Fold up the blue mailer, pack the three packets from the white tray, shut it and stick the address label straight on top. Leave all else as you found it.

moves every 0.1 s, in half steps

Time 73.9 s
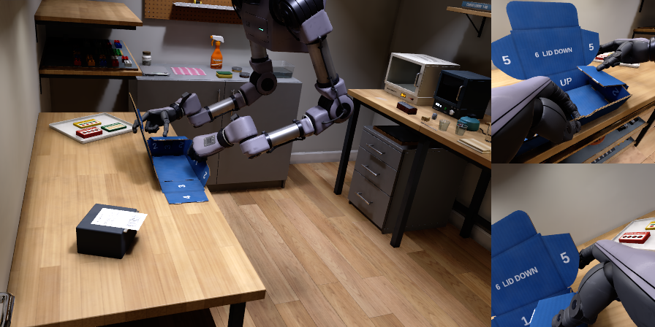C525 R429649624493544410400493505093t515495624i526604625m505603625r489540566l473538560e529608691 L476658601483584552598507520000t515459622i521446623m505445623r488458556l472461551e583600595

Rt496501500i500498500
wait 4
Ri500501501
hold
hold
hold
Rt497500500
hold
hold
hold
Ri500499501 L500504500
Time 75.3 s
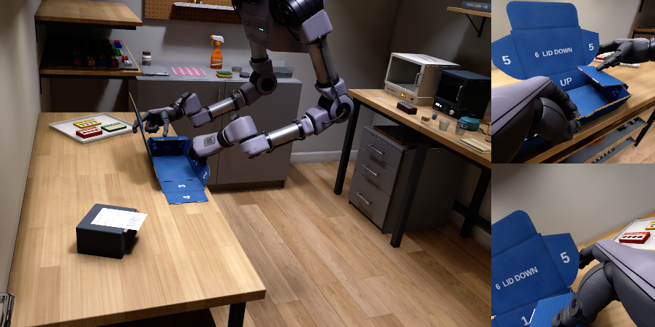C525 R429649624493544411400492504092t516496624i526603625m505603625r489540566l473538560e529608691 L476658601483584552598507520000t515459622i521446623m505445623r488458556l472461551e583600595

L500510500
L498512499
R503502499 L496514499
R507502497 L494514498499502497500
R511502498 L491514496501502496500
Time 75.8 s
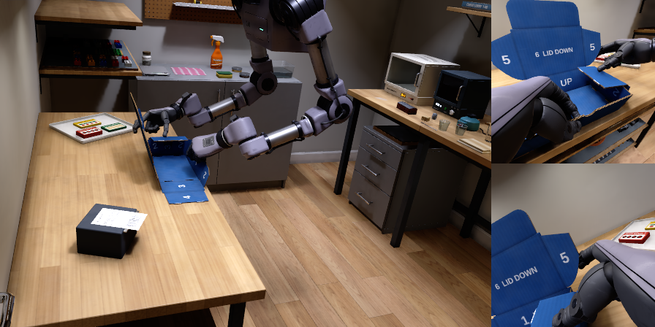C525 R430649624493544411400492505090t514497624i525601626m505603625r489540566l473538560e529608691 L475659601483583553598508520000t516459622i521446623m505446622r488458556l472461551e582601594

R517500497 L491514496502502494500
R518500495 L489514495
R519500493t499499500i500502500 L488514492502502494500
R518500495 L490514493
R516500494 L492514495501502496500
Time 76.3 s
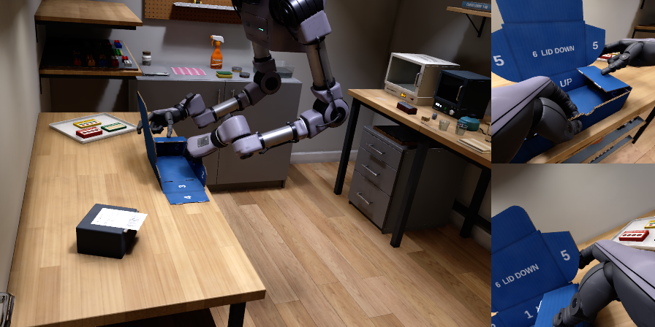C525 R434649624492544411400492505091t514497625i526603625m505603625r489540566l473538560e533607690 L472658599487584553598504518000t517459622i521446623m505448621r488458556l472460551e579603591

R513500494t500498499 L493514496502502497500
R510504495498502506500
R508512495496502509500
R505518496496504514500t499499500 L504514501
R502518497497504515500t499499500
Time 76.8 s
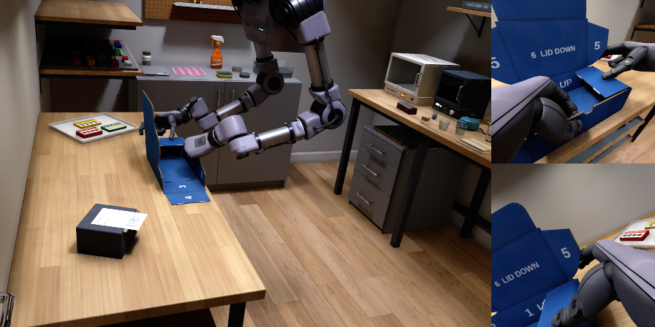C525 R436650623489541410401487506092t516496624i526604625m505603625r489540566l473538560e536607685 L471658599489583554599502517000t517459622i521446623m505448621r488458556l472460551e577604590

R502514497498504511500i500498501
Rt498500500
Rt497500500
Ri500497501
hold
Rt496500500 L502506501
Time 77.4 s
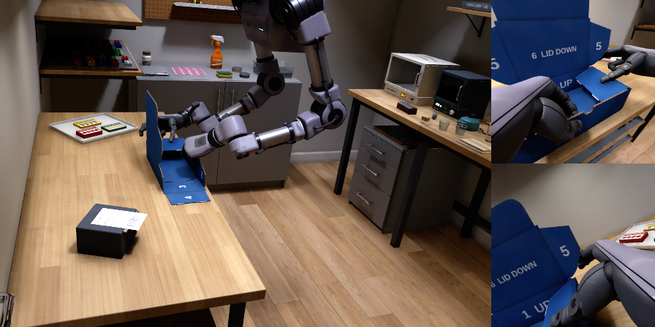C525 R436652622485540409402483508093t517495624i526603625m505603625r489540566l473538560e536606683 L471658599489583554599502517000t517459622i521446623m505448621r488458556l472460551e577604590

L500500500500500500500t501480491i499508497m500504498r500499499l500499500
L500498500t500484493i499506498m500503499
Lt500489496i500505499m500502499
Rt496500500 Lt500496499i500502499m500501499r500500501l500501500
L498498499t501500500i500501500r500501501
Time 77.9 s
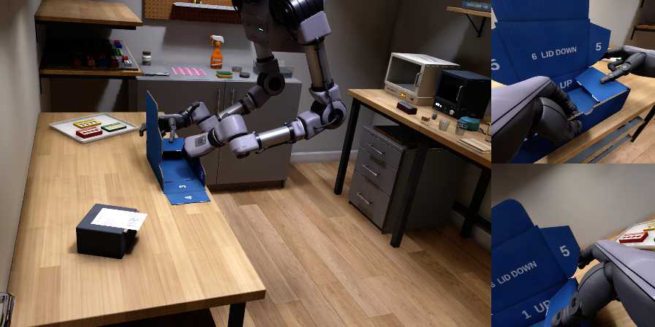C525 R436652622485540409402483508092t516495625i526603625m505603625r489540566l473538560e536607683 L471658599489583554598502517000t517460623i521445624m505447622r488457556l472460551e577604590

Rt496500499 L500494500i500500499m500500499
Ri500498500 L501484498t500500499i500499500m500499500
L499460497
Rt497500500 L496442499503502499500t500500499i500498500m500498500
L484450506512504500500i500499500
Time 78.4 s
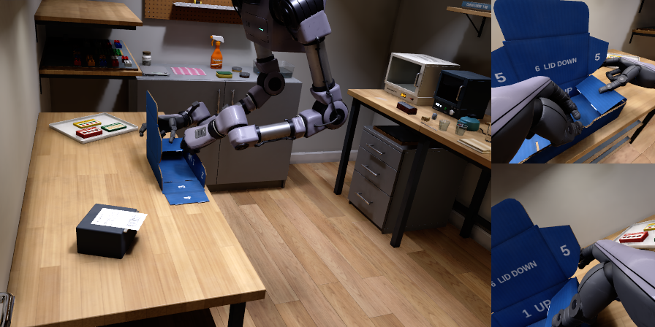C525 R436652622485540409402483508091t515496624i525601625m505603625r489540566l473538560e536606683 L470649599489583555599502517002t517461622i521443624m505446622r488458556l472460551e578604589

L474470514525506502500t500503500i500498500m500497501r500501503l500501503
Ri500501500 L465486520535510501500t499504501i500498501m500496502r500501505l500501504
L464494526539512502500t498505502i500497501m500495503r500502506l500501506
L458498542544512502500r500501506l500501505
L458500554541510503500t499502501i500498501m500498501l500501504
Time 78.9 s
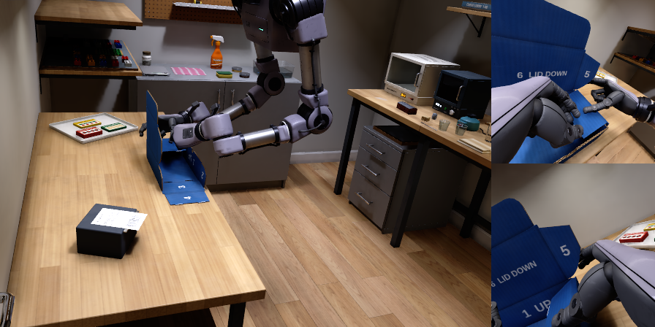C525 R436652622485540410402483508092t515496624i526603625m505603625r489540566l473538560e536606683 L461645608494560580600500508012t515467624i522440625m505440625r489460564l473462558e566609588

L464502551532508502500m500499501r500500503
L477510540519504500500
L487526523509502501500m500499500
L496540509
R499500497 L501540498
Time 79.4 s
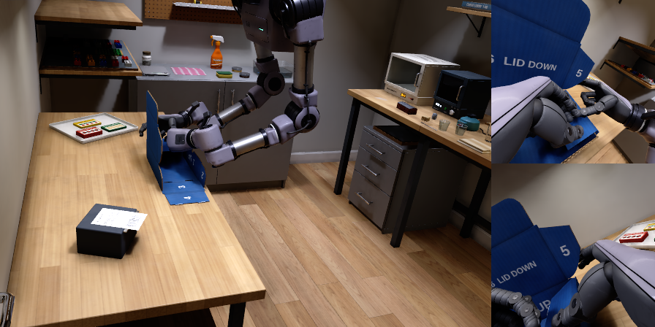C525 R436652622485540410402483508092t516496624i526603625m505603625r489540566l473538560e536606683 L456651615496549587600500504014t515467624i522438625m505439625r489460566l473463559e557610593

R498496496 L502530497
R491486492 L502516497
R484476492501498503500t497502501i500497501m500498500 L502506497
R472482520503492509500 L502504497
R466498556506486516500t502501501i500499501m500499500 L501502498m500499501
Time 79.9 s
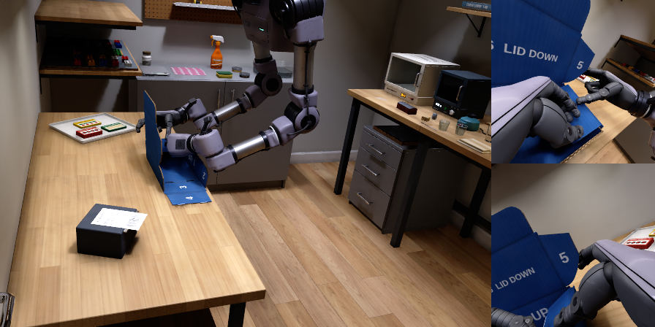C525 R432649624487541410402479504089t513497625i525600626m505601625r489540566l473538560e534607685 L457654614496550587600500505014t515467624i522438625m505439625r489460566l473463559e557610592

R468508575507480522500t502500500i500501500m500497500
R477508564510478525500t500501500i500499500m500498500l500500499
R490508544510476528500t496512501i500493501m500493500r500500498l500500498
R500510526511474531500t494515501i499491501m500492500r500500497l500500497
R503510517513472532500t495522499i499488501m500488500r500500497 L501500498
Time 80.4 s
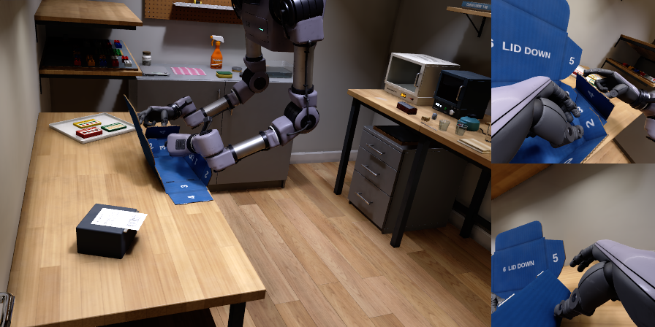C525 R428650637496546411411457482066t516511627i525593627m505593625r489540563l473538557e521609700 L457654614496550587600500505014t515467624i522438625m505438626r489460566l473463559e557610592

R506502513511472534500t499517498i499490500m500490499r500500497l500500498
R506500516511470534500t500515497i499490499m500490499r500500497l500500498 L500500500
R509502515511468534500t499488499i500497498m500497500r500500504l500500503
R507502512513468535500t499481500i500504499m500503501
R508500510513468535500t499490500i500498500m500497501
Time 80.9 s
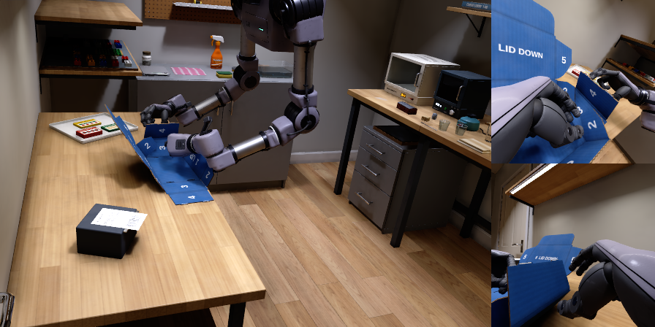C525 R430651640504556417437437454059t515511625i524585626m505585625r489540566l473537559e512609706 L457654614496550587600500505014t515467624i522438625m505438626r489460566l473463559e557610591

R511500502511468534500t500497499i500499499m500499500
R512498493511468534500i500501500
R515498481513466535500t500501500i500500499m500500499
R521498471514466538500t500502500i500497500m500498500
R527496463514464538500t500504500i500498500
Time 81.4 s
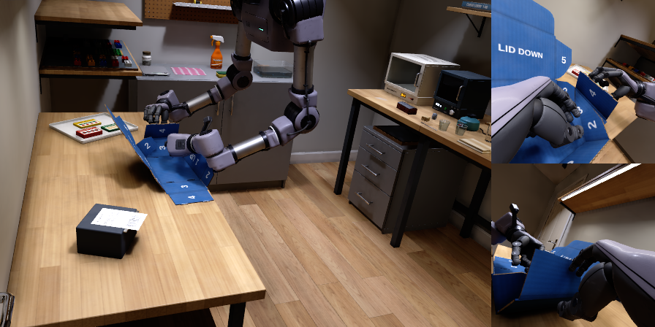C525 R435651637507567426477429433054t515513624i524581625m505581625r489540566l473538560e505609707 L457654614496550587600500505014t515467624i522438625m505438626r489460566l473463559e557610591

R530496458514466538500t500510499i500496500m500495500r500500498l500500498
R525496461511468534500t501519497i499491499m500491498r500500497
R521498468510474525500t501523495i499487498m500488497r500500497l500500497
R512500482506484516500t499493501i500500501m500501501r500500502l500500502
Rt499485503i501506501l500500502
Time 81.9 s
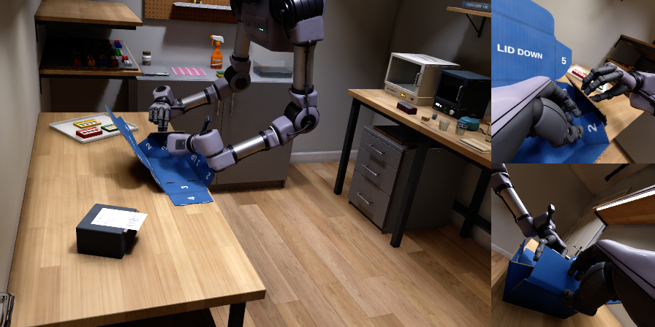C525 R440651629505575434509434425033t515526623i523574625m505574625r489540565l473537558e503610702 L457654614496550587600500505014t515467624i522438625m505438626r489460566l473463559e557610591

Ri501508501
Rm500502500
Ri500501500
R498500503499502497500 L501496498
R485498523499508487500t500497500i500502500m500503500 L504480491
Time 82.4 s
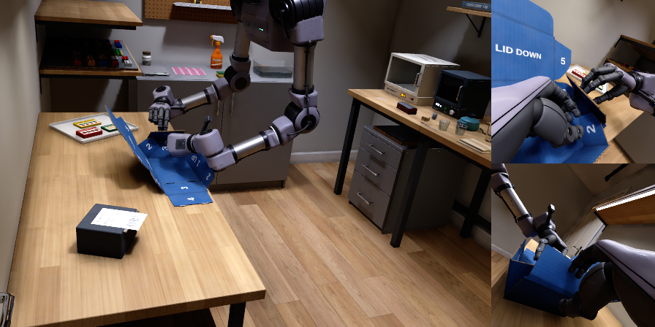C525 R439651630506575434507433426048t515516625i523579625m505578625r489540566l473538559e502610702 L457653614496550587600500505014t515467624i522438625m505438626r489460566l473463559e557610591

R472500544498514477500t500498500i500501500m500502500 L509464479498500499500t500502500i500498500m500499500
R468500549499516473500t500495500i500504500m500504500 L517462470494498498500
R475502541500518471500t500499500i500501500m500501500 L530468462488494500500i500499500
R480504537498520470500t500496500i500503500m500504500 L546478456474488500500t500503500i500497500m500497500
R484508540498522470500t500498500i500501500m500502500 L557484453460484500500t500502500i500499500m500498500
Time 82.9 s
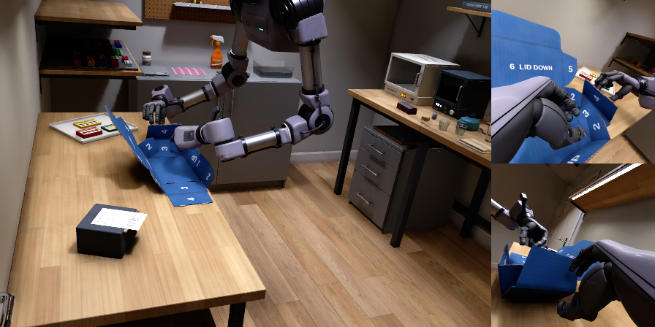C525 R433651641514571431478434428056t515511625i524583625m505583625r489540566l473538559e499608709 L464645604491561578599500511020t515470624i522436625m505436626r489460566l473463559e567608586

R487508539497522472500t500495500i500504500m500505500 L568496465454482501500t500504500i500496500m500495500
R485508538497524472500t500499500i500501500m500501500 L575508477456482502500t500501500i500499500m500499500
R487510535500522471500t500496500i500504500m500504500 L570522491464486500500t500504500i500496500m500496500
R486508529500522471500t500498500i500502500m500502500 L558532495474490500500t500501500i500499500m500499500
R484506521497522472500t500495500i500505500m500505500 L525540495486494500500t500501500
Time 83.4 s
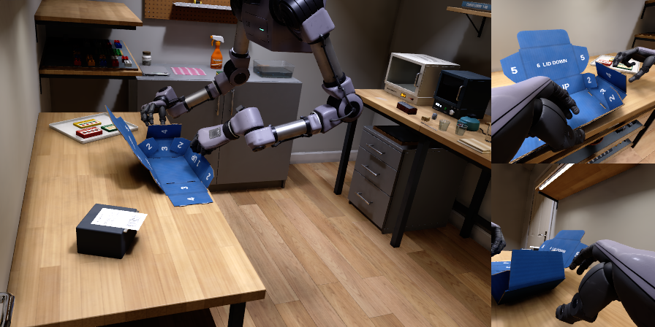C525 R429653650518565426447443437065t515507625i524587625m505587625r489540566l473538559e501607714 L481651598482583553597506522027t515474624i522432625m505432626r489460566l473463559e589597590

R485506512497520472500t500498500i500502500m500502500 L497548493t500498500i500502500m500503500
R483504503498520470500t500495500i500504500m500504500 L481542492t500496499m500502499
R482504498496520469500t500498500i500502500m500502500 L480532494t501490498i500505499m500504498r500500498l500500499
R483504494496518469500t500495500i500505500m500505500 L491518496t500498500i500503500m500503500r500499500l500500501
R481504492496518469500t500498500i500502500m500502500 Lm500501500r500500501l500500501
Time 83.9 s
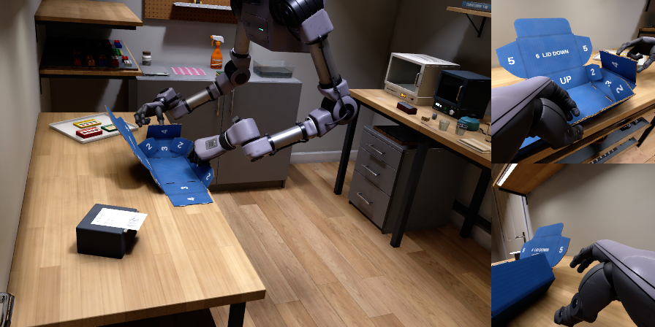C525 R425654650522557421424459450077t514501625i525593626m505593625r489540566l473538559e502607714 L478659597482583552597507523017t515468623i522437625m505436625r489460565l473463559e585600591

R479504491496518469500t500495500i500505500m500505500 L500500500t501493498i500505499m500504499r500500499l500500499
R480504490496518469500t501497500i500502500m500503500 Lt500500501i500502500m500502501r500500501l500499500
R483502486497518472500t501495500i500505500m500505500 Lt500499501i500504500m500503501l500500501
R485502483497518472500t500498500i500502500m500503500 Lt499500502i500503501m500503501r500500501l500500501
R486504474497518472500t500495500i500505500m500505500 Lt500496500i500504500m500505500
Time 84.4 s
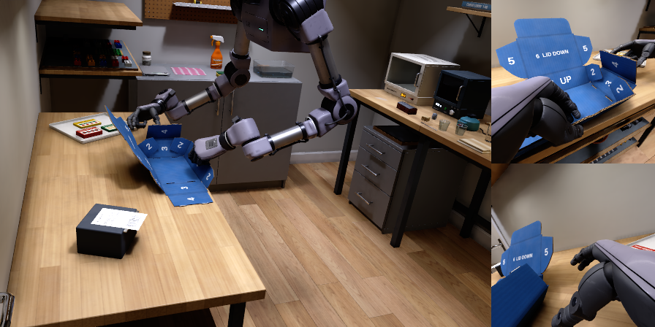C525 R420654647523548415408481465088t515495625i525598626m505598625r489540566l473538559e502608711 L478659597482583552597507523010t515466625i521442626m505441625r489460566l473462560e585600591

R486504467498516475500t500493498i501506499m500507500 Lt500495500i499505500m500505500
R490502472499510483500t500494498i501506499m500507500 Lt500494500i499506500m500505500
R496502488500504493500 L499500502i499505500m500505500
L492498509502504497500t501493497i500503498m500504498r500500499
L485496516503510492500t502482493i499508496m500509495r500500497l500500498
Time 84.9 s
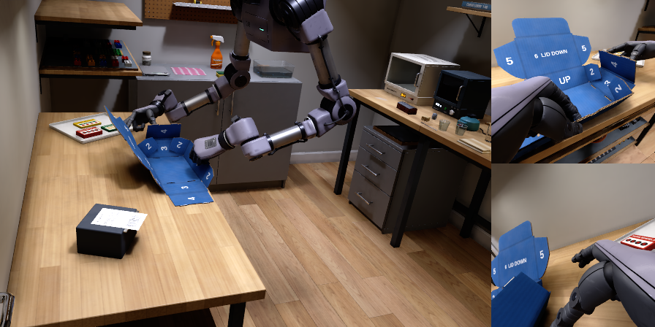C525 R419655642522545413405491471096t515488623i526605624m505606625r489540566l473538559e502609708 L477659598484583553598505521001t515462624i521446625m505446626r489460566l473462560e585600591

L484496513503510492500t503472487i499513494m500513492
L489498510502506494500t503473487i499515494r500500497l500500497
L497502505t503473487i499516493m500513493r500500497
L498506503r500500497l500500498
L500506500500502500500r500500497l500500498
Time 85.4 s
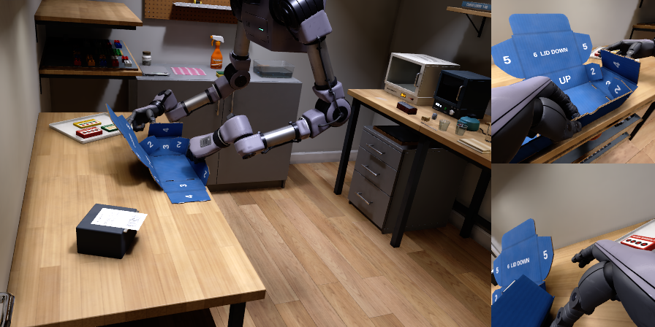C525 R419655642522545413405491471096t515488623i526605624m505606625r489540566l473538559e502609708 L475658600489583554598502517000t515460624i521447625m505447625r489460561l473462556e581602591

Lm500512493r500499497l500500498
hold
Lr500499498l500499498
R501500496
R500502471500496500500 L502506501r500499498l500499498
R496504447500490500500 L502508501
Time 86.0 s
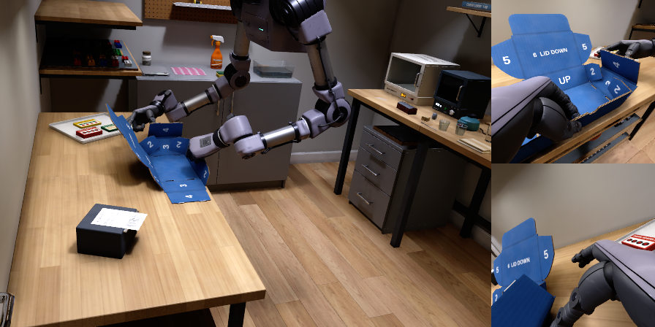C525 R419655640523545414405491470096t515488623i526605624m505606625r489540566l473538559e502609706 L475658600489583554599502517000t515460624i521447625m505447624r488458557l473461553e581602591

R497504438501484498500 L500510500
R499500450502480497500 L500512500r500499499l500499499
R509496461504482498500
R519492467503486499500 L500512500
R532488480499494504500 L498512499
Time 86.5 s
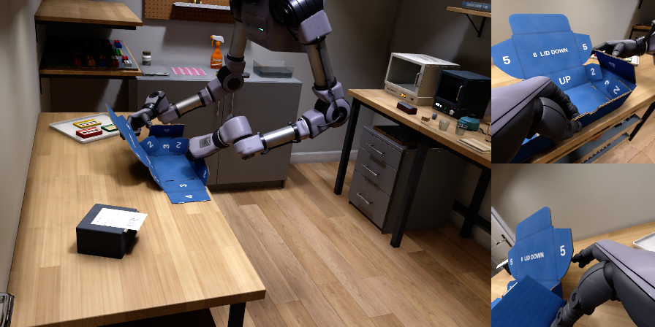C525 R421655628536546419411492456096t515488623i526605624m505606625r489540566l473538559e496611699 L474659600489583555599502517000t515460624i521447625m505448624r488457555l472460551e580602591

R540486493493502510500 L494512498
R544486505491508513500t501500500 L491512496m500510495
R545488508491514513500 L491512496
R544488510494516506500 L492512497
R542490506498516496500 L496512499
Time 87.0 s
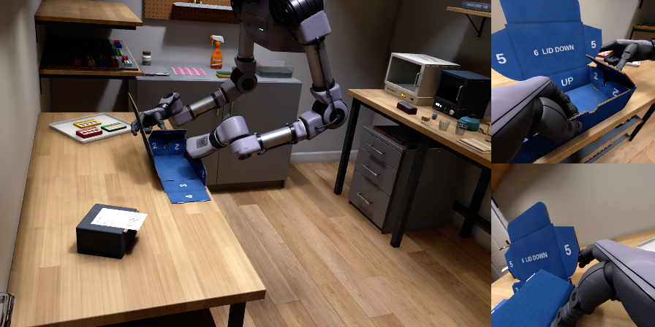C525 R431651628526544414409482463096t515488623i526605624m505606625r489540566l473538559e511610701 L472659599489583555599502516000t516460624i521447625m505450624r488457555l472460551e578604589

R532488499500518488500
R520488491502524487500t501499499 L500512500m500507496
R512492486499530490500t500497498
R511498483495534492500t500497498
R508508484493528500500t500497499
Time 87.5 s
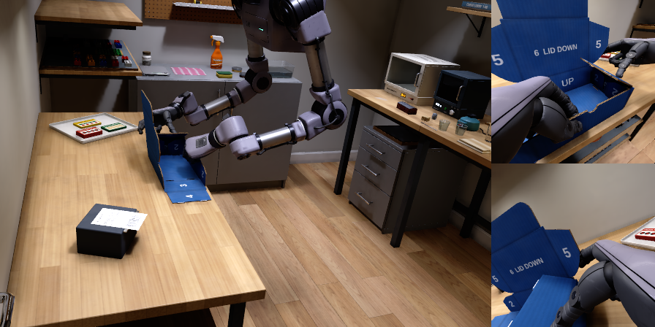C525 R436649626510542410401491485096t515485621i526606624m505606625r489540566l473538559e526608698 L472659599489583555599502516000t516460624i521447625m505450624r488457555l472460551e578604589

R506516487493520507500t500499500
R503516492496510507500t499500500
R502510494498504503500
Rt496501500
hold
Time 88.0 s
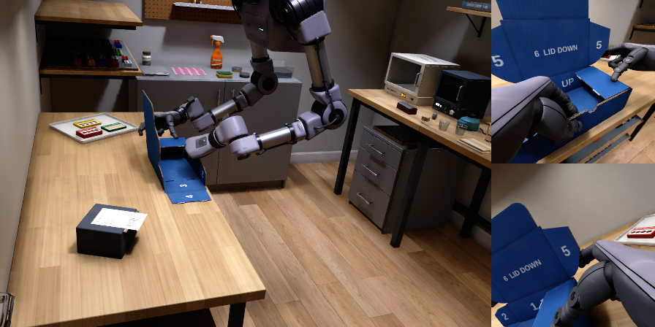C525 R436651625500539408401488495096t518483620i526606624m505606625r489540566l473538559e530608692 L472659599489583555599502516000t516460624i521447625m505450624r488457555l472460551e578604589

Rt495502500
hold
R501504498t494502501 Lt501472487m500506497
R500508500496500495500t494502501
R499514502493502486500t494502501
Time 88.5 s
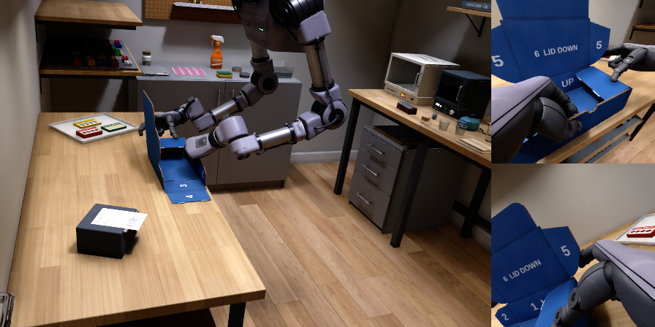C525 R436651625501537407401490495096t516483620i526606624m505606625r489540566l473538559e530608692 L472659599489583555599502516000t516460624i521447625m505449624r488457555l472460551e578604589

R499518502490504482500t494502500i500498501
R499518504489508483500t493502500
R500516507489514483500i500499500
R503516509490518486500t493503501i500499500m500498500
R505512508494514491500
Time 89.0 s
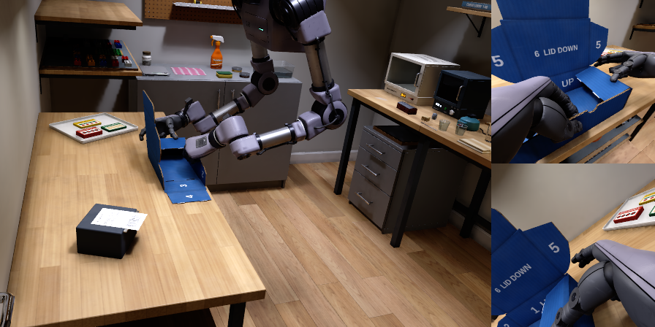C525 R436654626497528404400507505096t515484620i526604625m505606625r489540566l473538559e531608691 L472659599489583555599502516000t516460624i521447625m505449624r488457555l472460551e578604589

R504510505499510494500t496506503i500498501
R505508503499506497500t499506503i500498501
R506506502501504498500t499511504i500495501m500497500r500500499
R507506500501502498500t499519505i499491502m500492501r500500497l500500498
R507504500504502498500t498521504i499491502m500491501 Lt500472486m500506497
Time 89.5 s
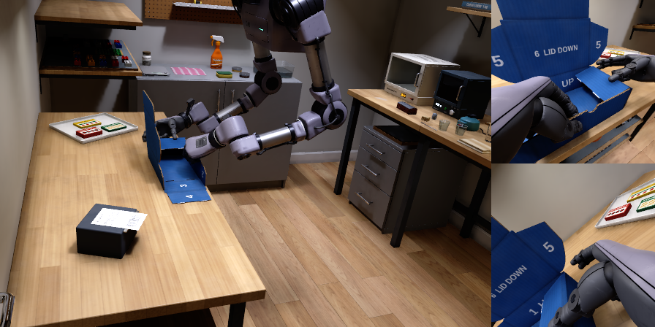C525 R437655627494527404401512510092t518492624i525597626m505601626r489540565l473538559e534607690 L472659599489583555599502516000t516460624i521447625m505449624r488457555l472460551e578604589

R506502499504502498500t498528503i499488501m500488500r500500497l500500497
R506502499t497524502i499490500m500491500r500500497
R506504499503500499500t497521499i500491499m500492499r500500497l500500498
R506504499504500498500t496515498i500495499m500495499r500500497l500500498
R503502499506500499500t496515497i500495499m500494499r500501497l500500498
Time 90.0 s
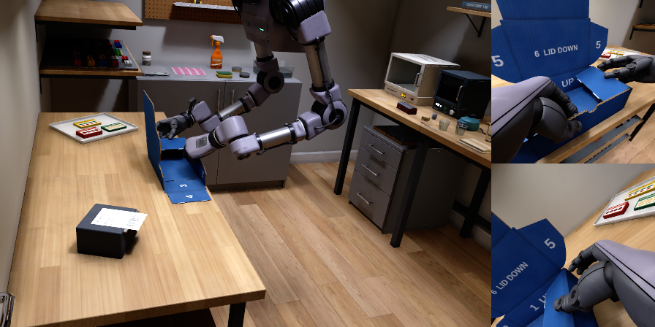C525 R439655627493530405402514511053t521516627i524582627m505586625r489540560l473538555e536606690 L472659599490583555599502516000t516460624i521447625m505449624r488457555l472460551e578604589

R504502501506498499500t496513496i500495498m500494499r500501497l500501498
R504502501506496499500t494486498i501508499m500504501r500499507l500500505
R504504498506496499500t493491499i500499500m500495501r500500507l500499505
R506504499506496499500t492488499i500501500m500498501r500499506l500500505
Rt492490498i500501499m500501499r500500502
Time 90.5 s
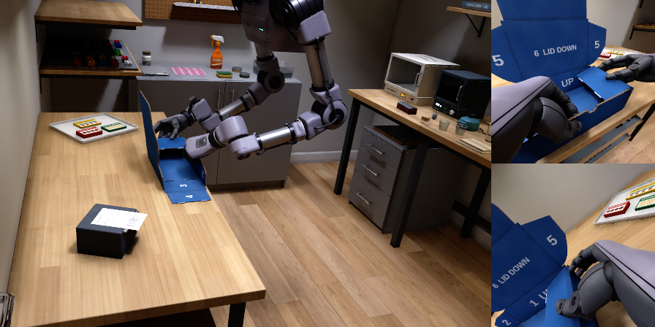C525 R440655626496534406402515510052t518513625i524581626m505581626r489540565l473537559e536606692 L472659599489583555599502516000t516460624i521447625m505449624r488457555l472460551e578604589

R504504501503498499500t492488498i500505499
Rt492490499m500504500
Ri500502500
hold
Rt495499499
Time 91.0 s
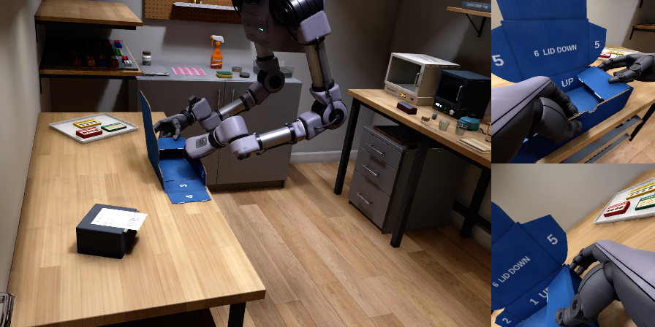C525 R441655626496534406402516510068t514503624i524586625m505586625r489540566l473538560e536606692 L472659599489583555599502516000t516460624i521447625m505449624r488457555l472460551e578604589

R502502501502498504500t498499500i500498500m500498500 Lt499472487i499516493m500505498
R503500502505502510500t500505501
R508496503509506520500t500506501i500497501m500497500
R509494501509508527500i500498500 Lt503473487i499514494m500510494
R507492500509506530500t499505500i500497500m500497500
